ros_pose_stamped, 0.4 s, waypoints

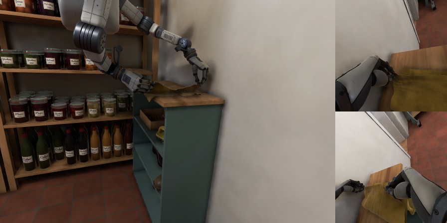R 250 -54 860, 97 13 -22, 5 -94 -34, 0, tips 15 40 125, 22 49 125, 4 47 126, -13 47 122, -28 49 110. L 499 -58 859, 1 0 -100, -57 82 0, 0, tips 16 -48 123, 21 -61 125, 4 -48 125, -13 -50 122, -28 -52 110. Camera -22 -865 982, 39 88 -29, 92 -39 6
right_pose: {position: {x: 0.2500, y: -0.0542, z: 0.8599}, orientation: {x: -0.776, y: 0.084, z: -0.606, w: 0.151}}
right_gripper: {position: 0.0000}
right_thumb: {thumb_x: 0.0152, thumb_y: 0.0404, thumb_z: 0.1252}
right_index: {index_x: 0.0219, index_y: 0.0491, index_z: 0.1253}
right_middle: {middle_x: 0.0041, middle_y: 0.0473, middle_z: 0.1259}
right_ring: {ring_x: -0.0126, ring_y: 0.0470, ring_z: 0.1216}
right_little: {little_x: -0.0279, little_y: 0.0490, little_z: 0.1095}
left_pose: {position: {x: 0.4993, y: -0.0578, z: 0.8590}, orientation: {x: -0.298, y: 0.954, z: 0.000, w: 0.006}}
left_gripper: {position: 0.0000}
left_thumb: {thumb_x: 0.0162, thumb_y: -0.0480, thumb_z: 0.1235}
left_index: {index_x: 0.0208, index_y: -0.0608, index_z: 0.1250}
left_middle: {middle_x: 0.0036, middle_y: -0.0476, middle_z: 0.1248}
left_ring: {ring_x: -0.0128, ring_y: -0.0498, ring_z: 0.1220}
left_little: {little_x: -0.0276, little_y: -0.0519, little_z: 0.1097}

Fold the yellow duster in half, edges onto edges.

right_pose: {position: {x: 0.2424, y: -0.0657, z: 0.8492}, orientation: {x: -0.776, y: 0.144, z: -0.592, w: 0.163}}
right_thumb: {thumb_x: 0.0157, thumb_y: 0.0545, thumb_z: 0.1202}
right_index: {index_x: 0.0204, index_y: 0.0412, index_z: 0.1226}
right_middle: {middle_x: 0.0046, middle_y: 0.0436, middle_z: 0.1239}
right_ring: {ring_x: -0.0126, ring_y: 0.0472, ring_z: 0.1217}
left_pose: {position: {x: 0.4915, y: -0.0795, z: 0.8459}, orientation: {x: -0.298, y: 0.954, z: 0.000, w: 0.005}}
left_gripper: {position: 0.0002}
left_thumb: {thumb_x: 0.0159, thumb_y: -0.0552, thumb_z: 0.1206}
left_index: {index_x: 0.0206, index_y: -0.0575, index_z: 0.1240}
left_middle: {middle_x: 0.0040, middle_y: -0.0461, middle_z: 0.1238}
left_ring: {ring_x: -0.0128, ring_y: -0.0501, ring_z: 0.1221}
left_little: {little_x: -0.0277, little_y: -0.0518, little_z: 0.1097}
